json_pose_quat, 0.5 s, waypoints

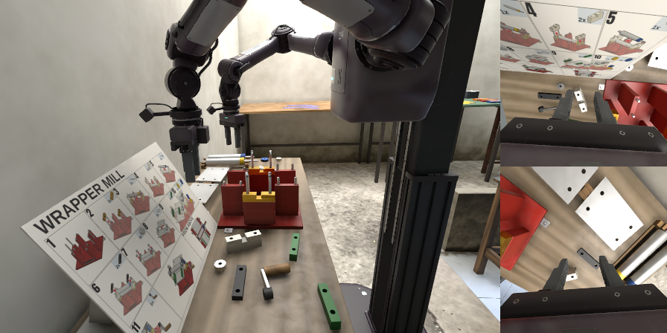R 470 -294 159, 0 0 -100, 69 -72 0, 52. L 499 175 211, 1 0 -100, 0 -100 0, 35. Base. Camera 306 763 440, 9 -94 -34, -100 -8 -4
{"right": {"position": [0.470, -0.294, 0.159], "rotation": [0.000, -0.928, -0.372, 0.000], "gripper": 0.052}, "left": {"position": [0.499, 0.175, 0.211], "rotation": [0.000, 1.000, 0.001, 0.003], "gripper": 0.035}, "base": [0.000, 0.000, 0.000]}

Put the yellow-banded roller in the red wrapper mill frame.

{"right": {"position": [0.510, -0.415, 0.103], "rotation": [-0.002, -0.995, -0.103, 0.000]}}
